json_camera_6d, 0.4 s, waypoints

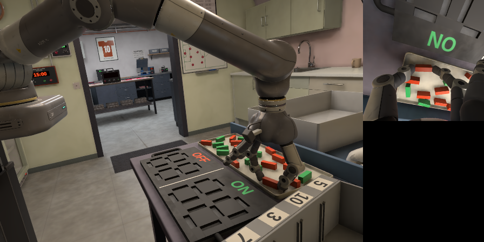R 226 141 593, 9 96 27, -58 -17 80, 41, tips 0 -33 176, 30 124 158, 0 31 178, -30 124 158. Camera 337, -11 -96 -24
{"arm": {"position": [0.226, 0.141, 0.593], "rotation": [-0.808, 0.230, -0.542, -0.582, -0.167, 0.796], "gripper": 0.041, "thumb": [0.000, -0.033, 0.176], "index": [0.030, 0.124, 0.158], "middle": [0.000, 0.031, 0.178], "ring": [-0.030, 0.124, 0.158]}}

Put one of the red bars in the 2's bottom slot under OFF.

{"arm": {"position": [0.227, 0.140, 0.593], "rotation": [-0.813, 0.228, -0.535, -0.575, -0.169, 0.801], "gripper": 0.025, "thumb": [0.000, -0.028, 0.174], "index": [0.030, 0.114, 0.167], "middle": [0.000, 0.024, 0.176], "ring": [-0.030, 0.114, 0.167]}}
